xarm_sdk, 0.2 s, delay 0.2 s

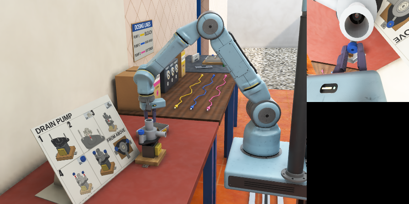R 523 98 155, 1 0 -100, 79 61 0, 23. Base. Camera 51 1283 643, 33 -89 -30, -94 -33 -5
arm.set_servo_cartesian([523.3, 98.1, 155.2, 179.8, 0.4, 127.6])
arm.set_gripper_position(269)
base.move(0.0, 0.0, 0.0)

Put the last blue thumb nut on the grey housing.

arm.set_servo_cartesian([524.4, 88.1, 153.1, 179.5, -0.3, 73.2])
arm.set_gripper_position(0)
base.move(0.1, 0.0, 0.0)
